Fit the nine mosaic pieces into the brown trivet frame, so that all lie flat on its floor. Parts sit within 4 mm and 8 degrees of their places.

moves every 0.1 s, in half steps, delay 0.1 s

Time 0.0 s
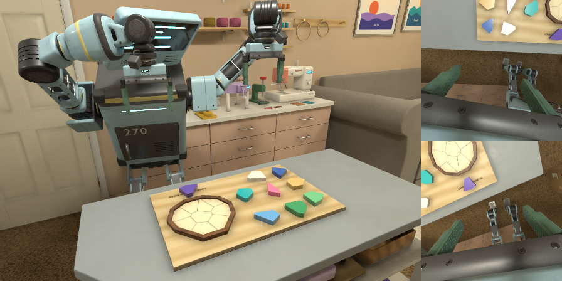C520 R454541427500600500402500478110e379504431 L543529467500600500402501480110e551497539

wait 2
L506502501498498501500
L515504505
L524508508498494504500
L532510510494492506500e515522519
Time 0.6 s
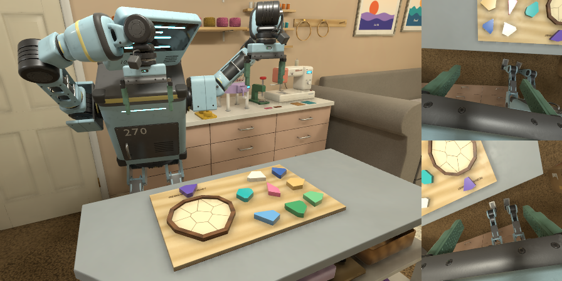C520 R454541427500600500402500478110e379504431 L545530468499600499403499477110e553500541

L541516512493492507500e517530523
L547522515494490509500e519538523
L550528516494490509500e524546523
L554536513492490510500e527552521
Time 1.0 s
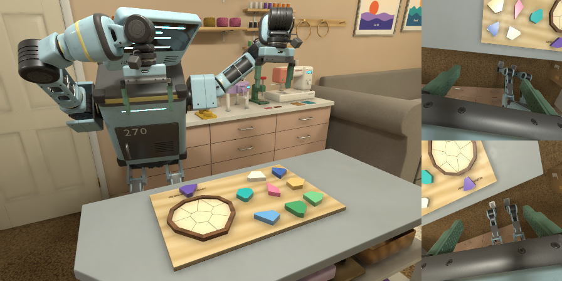C520 R454541427500600500402500478110e379504431 L555534471493600493405491471110e557508546

L552546512493490511500
L552554507494490513500
L548562501495492515500
L540570492497496514500e528574496
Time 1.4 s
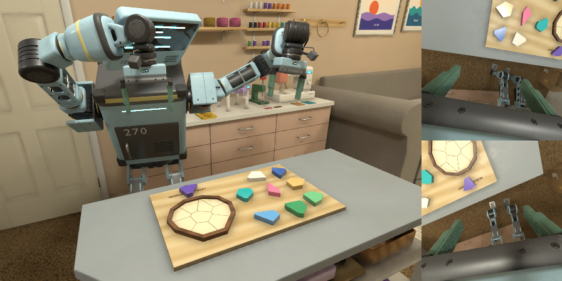C520 R454541427500600500402500478110e379504431 L568548472482597486409478464110e564523549

L530574484499498513500e528578485
L521578473499500513500e526580474
L510580463499504513500e522576464
L499576453501508509500e519570455
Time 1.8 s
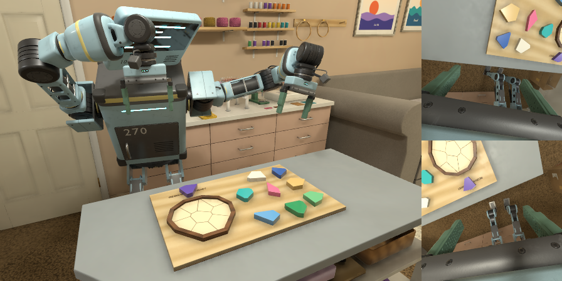C520 R454541427500600500402500478110e379504431 L572563467473595485411470466110e569540544

L488572444502512506500
Re498500501 L478566436502514503500e510556434
L471558431502516499500e508546426
L465546425501520494500e502534418
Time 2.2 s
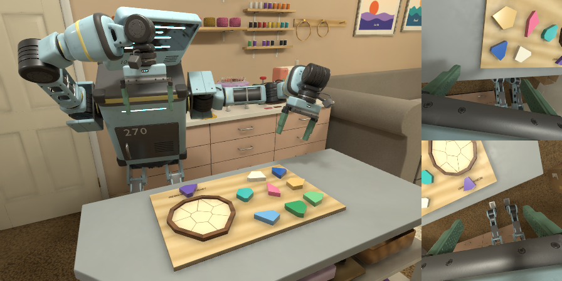C520 R454541427500600500402500478110e379504431 L568577454469594490409467475110e572552530

L457540425503520493500e497524421
L456528426502520492500e493512422
L456520431501520487500e490504424
L458512437502520485500e486498426
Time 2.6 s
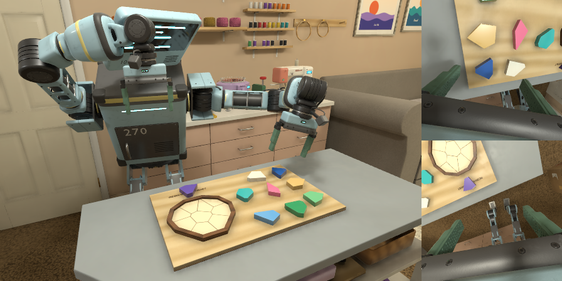C520 R454541427500600500402500478110e379504431 L559584437474597496404474489110e571555512

L461504442501518483500e484492434
L464498447500516481500e483484440
L467496452498516482500e484478449
L472492459499514484500e484480456
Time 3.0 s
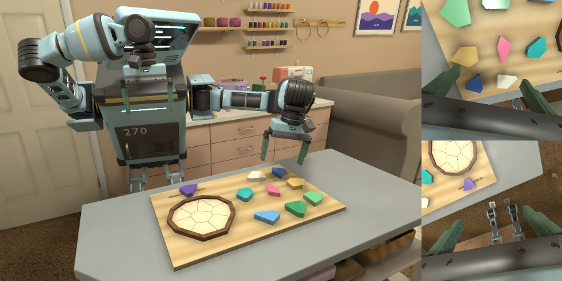C520 R454542427500600500402500478110e379504431 L551584425487599500401487501110e568552498

L479490466499510484500e484480460
L482490471499508487500e485482465
L486492478500508488500e487482473
L490492485499506491500e491486482
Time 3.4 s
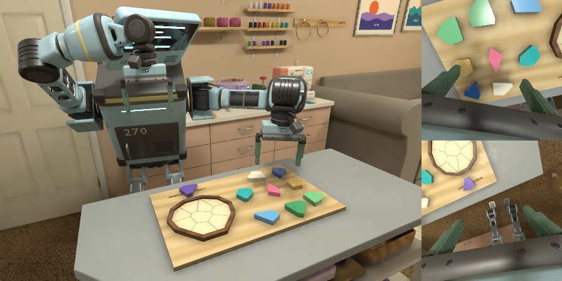C520 R454541427500600500402500478110e379504431 L547582419498600500400498508110e564548491

L495496492e495492489
L498498497499502498500
hold
hold
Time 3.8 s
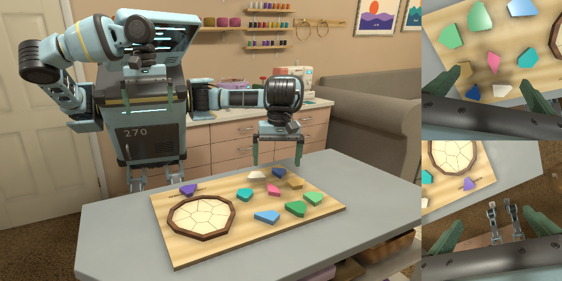C520 R454541427500600500402500478110e379505431 L547581418500600500401500510110e564547489

L500500500
L500500500500500500460
R484500501 L498512501500500500460
R461500501 L497530502500500500460
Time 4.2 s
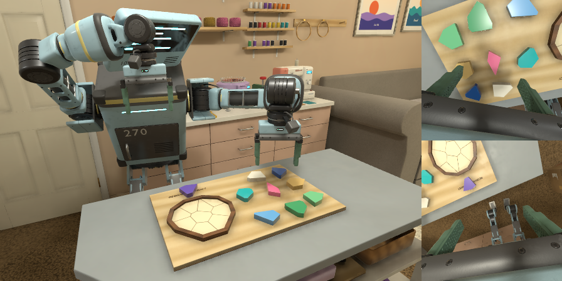C520 R453541427500600500402500478110e378505431 L547582418500600500401500510086e564547490

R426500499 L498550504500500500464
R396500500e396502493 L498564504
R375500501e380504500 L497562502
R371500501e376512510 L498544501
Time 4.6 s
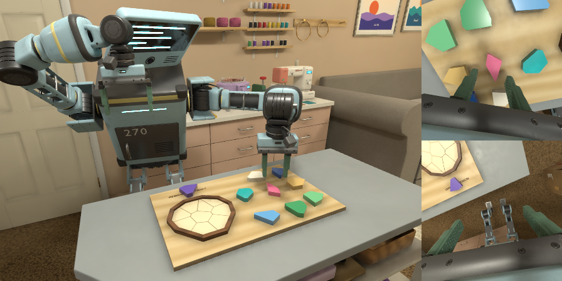C520 R433541427500600500402500478110e357505429 L546594418500600500401500510050e565551492

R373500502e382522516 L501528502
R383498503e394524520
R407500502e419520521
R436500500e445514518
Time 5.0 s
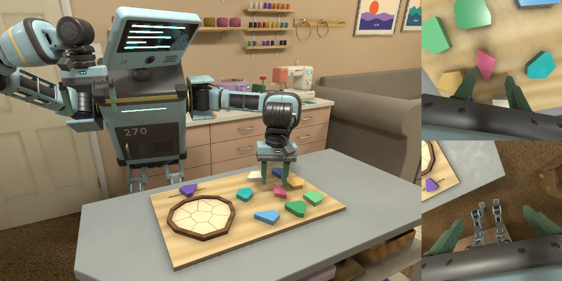C520 R408541426501600500402501478110e334510433 L546598418500600500401500510050e565553492

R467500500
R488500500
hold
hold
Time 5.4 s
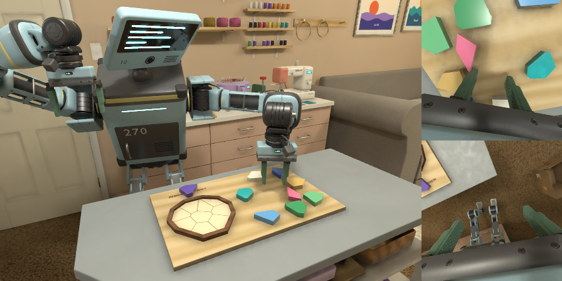C520 R403541426500600500402500478110e330511434 L546598418500600500401500510050e565553492

L507496493500488500500
L516494485500474500503
L529492475500456500500
L537490469500442500500
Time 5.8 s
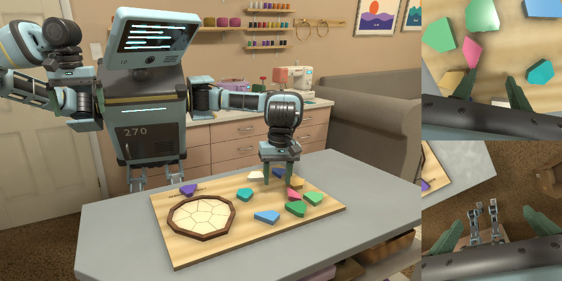C520 R403541426500600500402500478110e331511434 L550597415500600500400500491053e564553490

L541492467500440500500
L537498469500444500500
L527508478500460500500
L516516488500476500500
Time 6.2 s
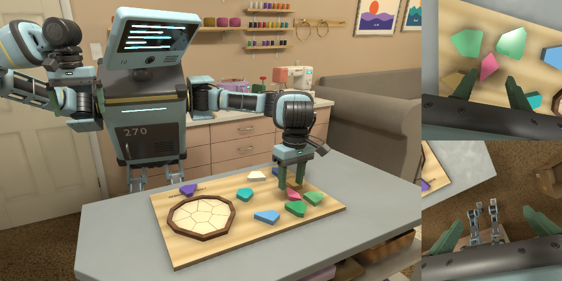C520 R403541426500600500402500478110e331511434 L558596409499600500412500453053e562553485

L507512496499490498500
L502504499
hold
L500500500500500500500
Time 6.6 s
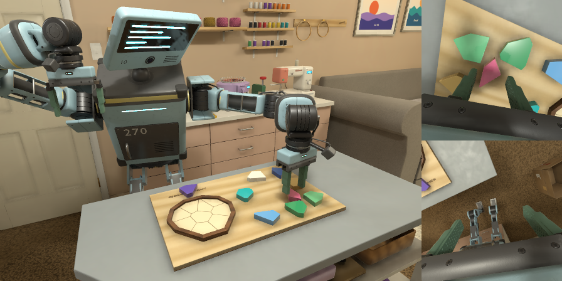C520 R403541426500600500402500478110e331511434 L558598409500600500414500449053e561553485

L500502500
L498510501500504500500
L498518501501506502492
L500520500
L500520500500502500500
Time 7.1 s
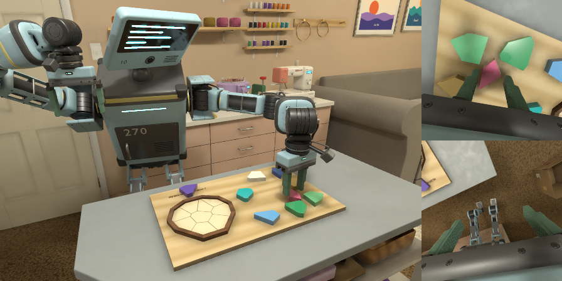C520 R403541426500600500402500478110e331511434 L558601409499600500413500451045e561555485

L500514500
L500510500
hold
L500504500
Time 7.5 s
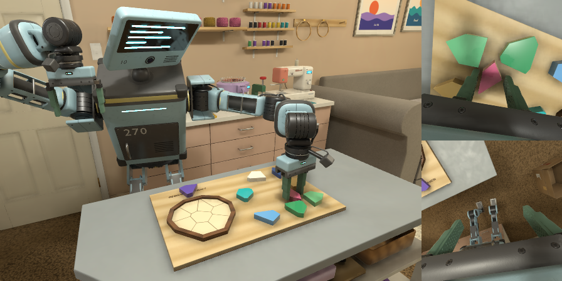C520 R403541426500600500402500478110e331511434 L558603409500600500412500452045e562556485

hold
hold
hold
L500500500500500500460
L500500500500500500460
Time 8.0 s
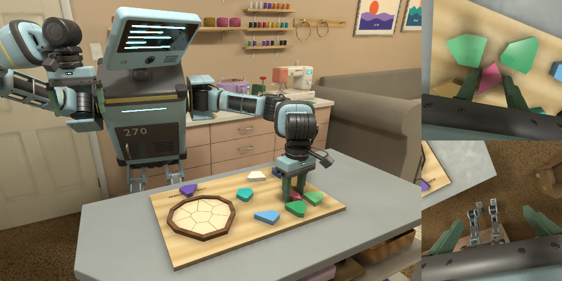C520 R403541426500600500402500478110e331511434 L558604409500600500412500452044e562556485

L500500500500500500460
L500500500500500500490
L500490500500500500490
L500472500500500500490e500482496
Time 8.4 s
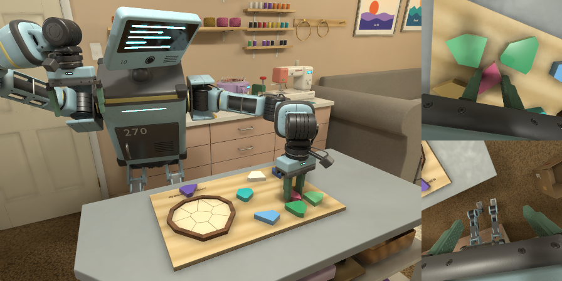C520 R403541426500600500402500478110e331511434 L558603409500600500412500452035e562555485

L479456497500490500500
L442448494500474500500
L412456492500460500500
L395470491500450500500
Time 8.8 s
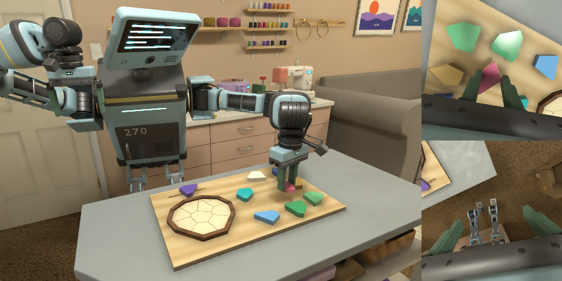C520 R403541426500600500402500478110e331511434 L547593407500600500422500437035e560552482

L387482489500446500500e475494464
L384490488501446502500e470494460
L384496488501446502500e464496454
L384504488500444500500e460500452
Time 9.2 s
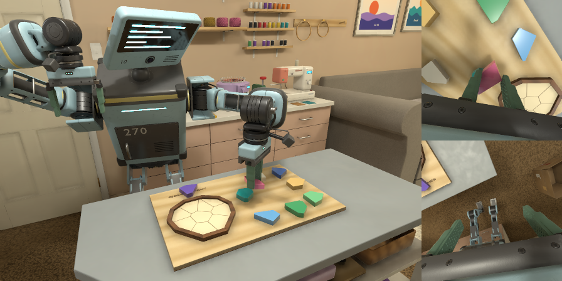C520 R403542426500600500402500478110e331511434 L523591405500600501453500412035e553551473

L389510490500446500500
L400516492500452500500
L425522493498464501500
L456528495498480501500
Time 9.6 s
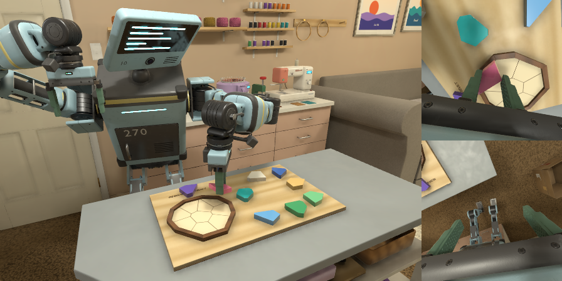C520 R403541426500600500402500478110e331512434 L501594402500600500486500401035e545552463

L482524497501490502500
hold
L498502501
hold
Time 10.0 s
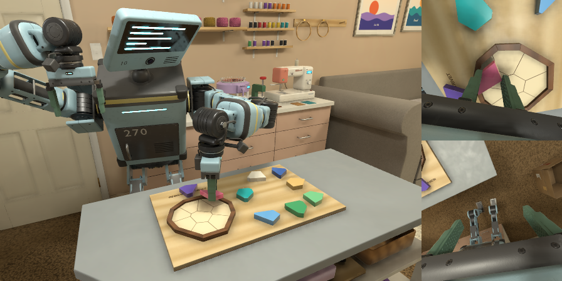C520 R403541426500600500402500478110e331512434 L499597402500600501491501400035e544554462

hold
L503502501
L504506502498502501500
L502510503
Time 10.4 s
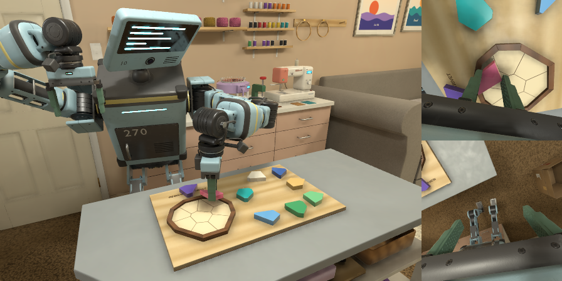C520 R403541426500600500402500478110e331512434 L499598402499600500490500400035e544554463

L501510502
L500510500
L500510500
L500510500
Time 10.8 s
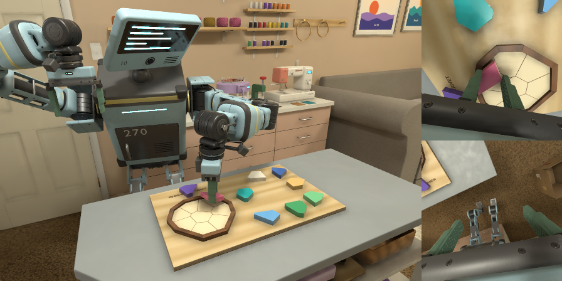C520 R403541426500600500402500478110e331512434 L499600402499600500490500401035e545556463

L500510500
L501508502
L500508504
L500506504
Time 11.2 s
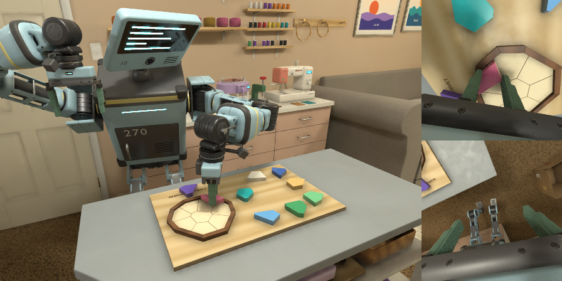C520 R403541426500600500402500478110e331512434 L499602403499600500490500401035e545557464

hold
hold
hold
L500500500500500500510
L500500500500500500506
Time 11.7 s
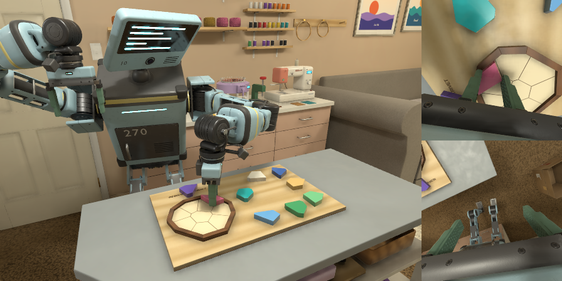C520 R403541426500600500402500478110e331512434 L499602403499600500490500401036e545557464

hold
hold
L503490501
L506470498500504500500
L530458484500520500514e500474500
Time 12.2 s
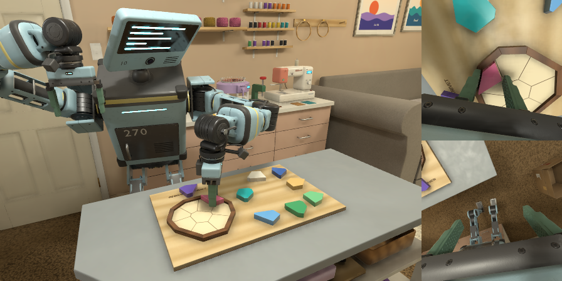C520 R403541426500600500402500478110e331512434 L500601403499600500490500401041e545556464

L567460464500542500500e505470504
L596470449500558500519e504474502
L606488447500564500500
L603496446499564498500
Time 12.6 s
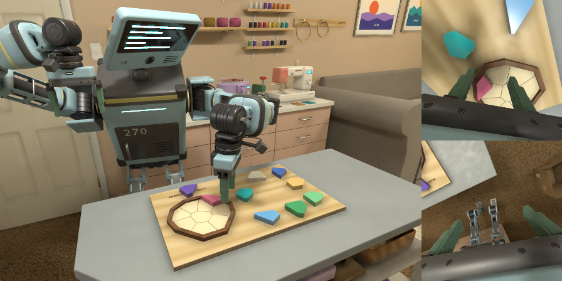C520 R403542426500600500402500478110e331512434 L515593395499600500458500409062e546551464

L599506447499562498500
L581518456499552498500
L551526472499534498500
L526524486499518498500
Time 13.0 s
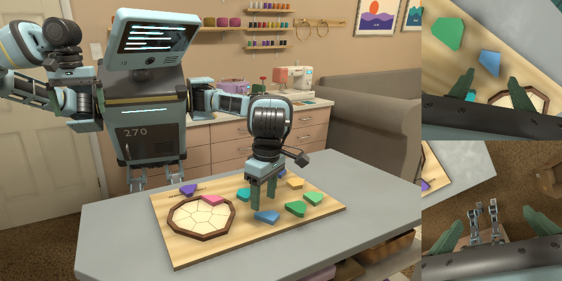C520 R403541426500600500402500478110e331512434 L535595386499600501425499434062e542551461

L508512495
hold
hold
L500510500
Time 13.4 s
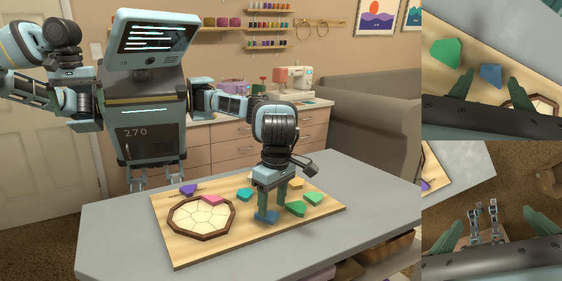C520 R403541426500600500402500478110e331512434 L537598385499600500422499438062e541552461

L500520500500500500493
L500522500
L500520500
L500514500
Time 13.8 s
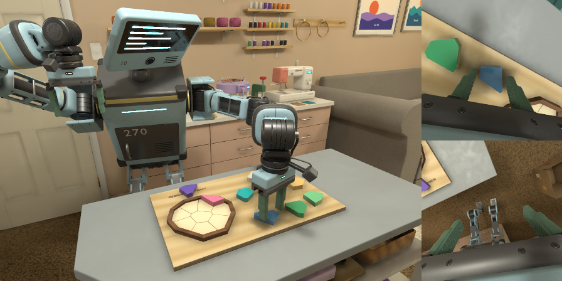C520 R403541426500600500402500478110e331512434 L537601385499600500422500438055e542554461

L500510500
L500506500
hold
hold
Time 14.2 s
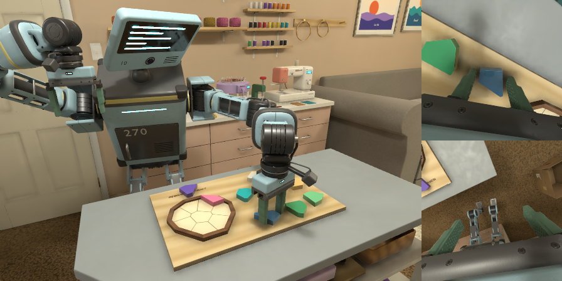C520 R403541426500600500402500478110e331512434 L537603385499600500422499438055e542554461

L500500500500500500460
L500502500500500500460
L500502500500500500460
L498500501500500500490
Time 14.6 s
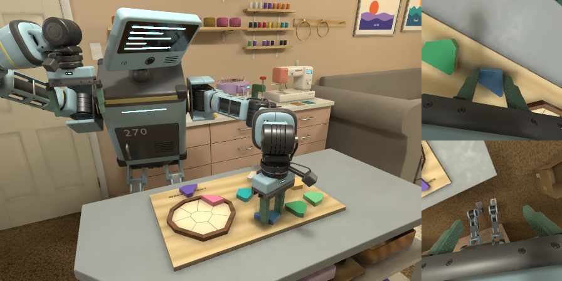C520 R403541426500600500402500478110e331512434 L537603385499600500422499438044e542555461

L498498501500500500490
L500482500500500500490
L494462502500504500500e499476498
L463452509500524500500e502472503
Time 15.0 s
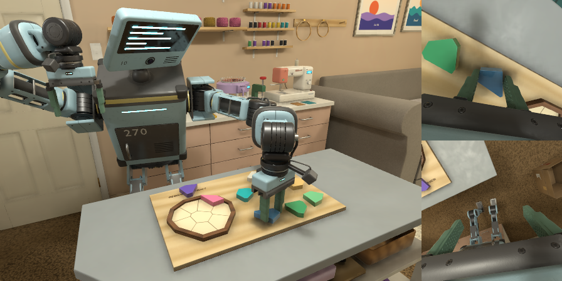C520 R403541426500600500402500478110e331512434 L536600385499600500421499439044e542552461

L430452521500544500500
L407464528500558500500
L398478529500566500500
L392492531500570500500
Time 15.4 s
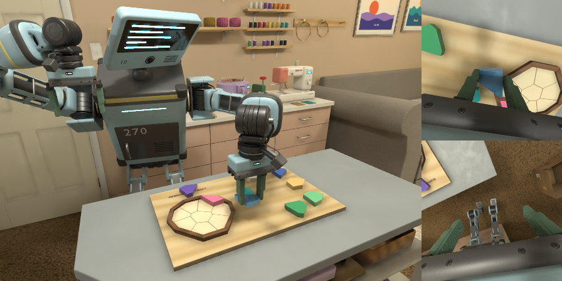C520 R403541426500600500402500478110e331511434 L518592390500600500403500476044e542550461

L393502532501568502500e484500486
L402510529503564501500
L416516525501554502500
L442522518501536502500
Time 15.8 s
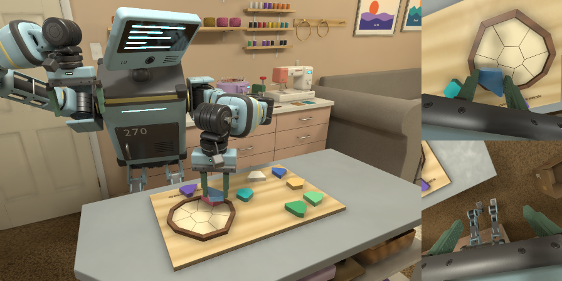C520 R403541426500600500402500478110e331511434 L496594396500600501403500523044e538551458

L472524508500518500500
L489518502500508500500
hold
L500500500
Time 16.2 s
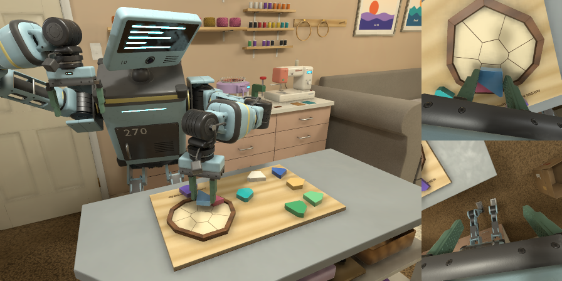C520 R403541426500600500402500478110e331511434 L493597397500600501405500532044e537553458

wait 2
L500502500500498500500
L500506500
L500510500
L501510502
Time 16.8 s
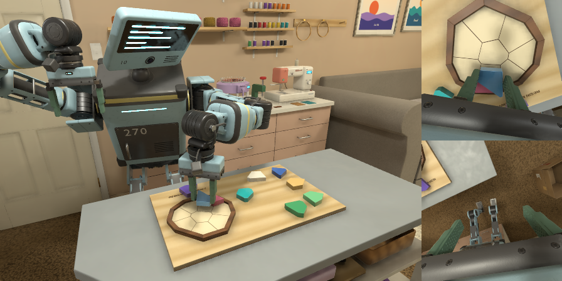C520 R403541426500600500402500478110e331511434 L493598397500600501405500531044e537553458

L503510501
L502510499
L502510499
L500510500
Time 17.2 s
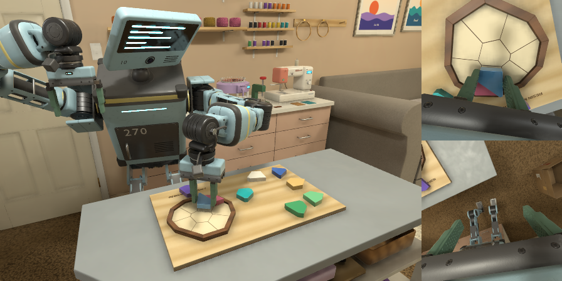C520 R403541426500600500402500478110e331511434 L493600397500600501405500531044e538555458

L499508503
L500506504
L500504504
hold
